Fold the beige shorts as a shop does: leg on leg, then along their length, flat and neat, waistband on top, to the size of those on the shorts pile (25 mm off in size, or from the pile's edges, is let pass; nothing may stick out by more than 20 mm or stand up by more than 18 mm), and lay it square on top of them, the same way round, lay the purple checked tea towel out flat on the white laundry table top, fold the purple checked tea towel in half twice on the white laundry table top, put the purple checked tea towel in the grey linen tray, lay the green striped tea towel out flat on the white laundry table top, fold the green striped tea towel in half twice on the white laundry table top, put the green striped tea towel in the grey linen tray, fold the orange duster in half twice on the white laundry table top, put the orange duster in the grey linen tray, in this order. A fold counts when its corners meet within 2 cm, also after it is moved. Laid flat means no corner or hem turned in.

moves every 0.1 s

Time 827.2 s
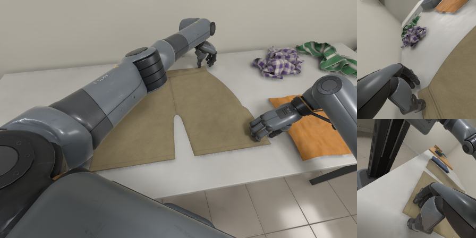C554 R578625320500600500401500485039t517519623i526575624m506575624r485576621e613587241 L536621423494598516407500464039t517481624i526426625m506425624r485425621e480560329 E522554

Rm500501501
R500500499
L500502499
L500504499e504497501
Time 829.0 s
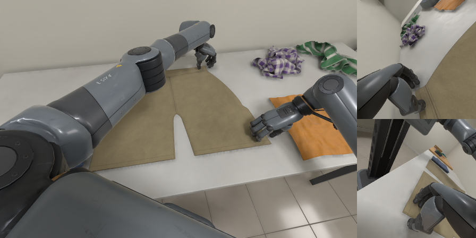C554 R578624320500600500401500485039t517519623i526575624m506575625r485576621e613587241 L536623423494598516407500464039t517481623i526426624m506425624r485425621e480559329 E522554

L500503499
R500502500 L500505499t500500501i500500501
Ri500500501 L500505499
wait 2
Li500499500
hold
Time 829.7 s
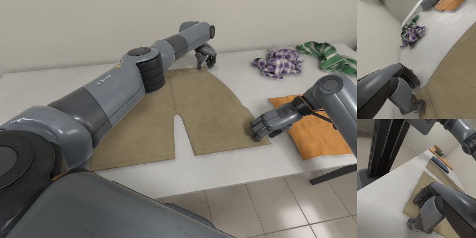C554 R578624320500600500401500485039t517519623i526575625m506575624r485576621e613587241 L536623423494598517407501464039t516482624i526426625m506425624r485425621e480560329 E522554

L499505500500500500500i500498500e494505502
L499505501501501499500t501499500e477508505
L499505500502501497500e467511508
L498506499503501497500e469511506
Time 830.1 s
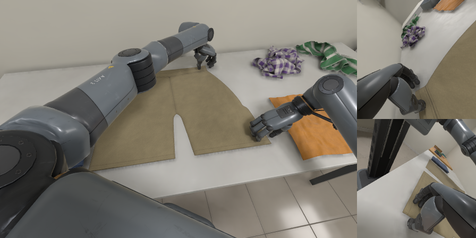C554 R578624320499600500401500485039t517519623i526575625m506575624r485576621e613587242 L536623423496598519407503465041t516482624i526425625m506425624r485425621e472562332 E522554

R500503501 L498506500502501497500i500501500e481509502
hold
hold
Lt501499500
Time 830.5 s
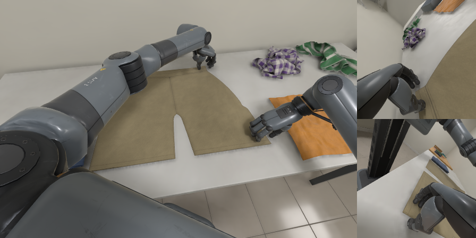C554 R578624320500600500401500485039t517519623i526574625m506575624r485576621e613587242 L536623423498598521406506466040t516481624i526426625m506425624r485425621e467564332 E522554

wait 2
L500505501
hold
R501504501 Lt502499499
L499505501
hold
R500503501 Lt502499500
hold
Rt500501500i500499500r500495500 Lt501500501r500504500
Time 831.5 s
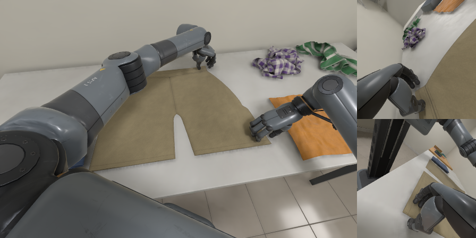C554 R578624320499600500401499485039t517519623i526574625m506575624r485576621e613587242 L536623423499598521406506466039t517481623i526426625m506425624r485425621e467564332 E522554

Rt500506500i500497500m500498500r501494500 Lt501496501i500503500m500501500r501506500
Rt500501500i500499500m500499500r500496500 Lt500499501i500502500m500502500r500502500
R501504501t500506499i500496499m500498499r500497500 Lt500497500i500502500m500501500r500503500
R501504501t500499500i500499500m500499500r500502500 Lt501490498i500505499m500503499r500503500
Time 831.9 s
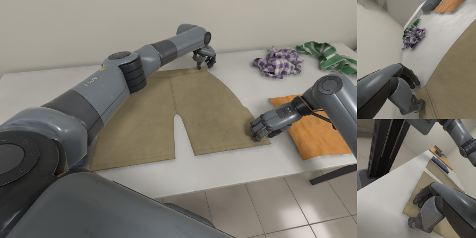C554 R578624320499600500401499485034t517522623i526573624m506573624r485570621e613587242 L536623423499598521406506466037t516481624i526428625m506427624r485429621e467564333 E522554

Ri500499500m500499500 Lt501498500i500501500m500501500r500501500
Rm500500501r500499500 L500505501t501493499i500504499m500502500r500503500
Rt500504499i500498500r500497500 Lt500502501i500499501m500499501r500499500
Rt500501500i500499500m500499500r500498500 L500505501t501494500i500503500m500501500r500503500
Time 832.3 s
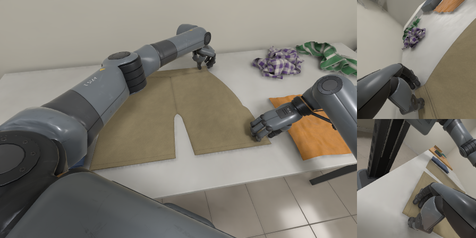C554 R578624320499600500401499485033t517523623i526572624m506573624r485570621e613587242 L536623423499598521406506466031t516477623i526431624m506428624r486432621e467564333 E522554

Rt500503500r500498500 Lt501500500i500499500m500502500r500498500
Rt500508499i500495500m500497500r500498500 Lt501496500i500502500r500503500
Rt500499500i500500501m500501500r500501500 Lt501500500i500499500r500498500
Rt500504499i500497500m500499500r500498500
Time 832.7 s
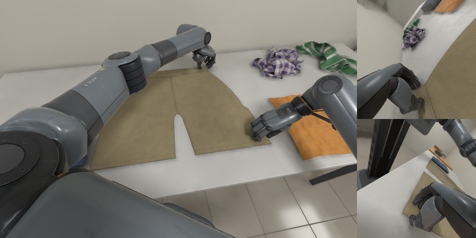C554 R578624320499600500401499485026t517528623i526571625m506571624r486568621e613587242 L536623423499598521406506466029t516477623i525431625m506430624r486432621e467564333 E522554

Rt500495501i500499500m500499500r500502500
Rt500497501r500498500 Lr500502500
Rt500502500i500497500m500499500r500498500 Lt501495500i500503500m500501500r500505500
Rt500501500i500498500m500499500r500499500 Lt501498500i500502500m500502500r500502500
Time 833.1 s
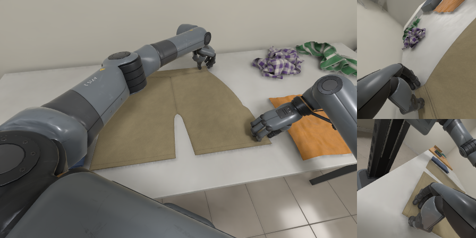C554 R578624320499600500401499485029t517525623i526571625m506571624r486567621e613587242 L536623423499598521406506466030t516477623i526431625m506430624r486433621e467564333 E522554

Rt500503500r500498500 Lt501496500m500501500r500503500
Rt501508499i500495499m500498500 Lt501490498i500504499m500503499r500503500
Rt500499500i500499500m500500501r500501500 Lt502486497i500506498m500503499
Rt500504499i500497499m500499500r500498500
